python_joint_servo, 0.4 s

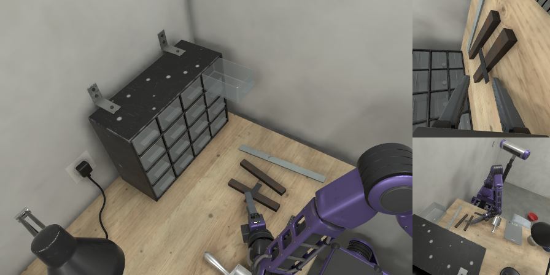R joints -11 36 22 121 -99 76 61, 537 43 35, 65 -67 -37, -26 26 -93, 40. Torso joints 63. Camera 267 441 902, 46 -46 -76, -80 -59 -12
arm.servo_j([-0.186, 0.621, 0.391, 2.106, -1.723, 1.320, 1.060])
arm.gripper.move(0.040)
torso.move(0.063)

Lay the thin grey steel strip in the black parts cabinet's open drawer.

arm.servo_j([-0.164, 0.628, 0.374, 2.092, -1.753, 1.294, 1.052])
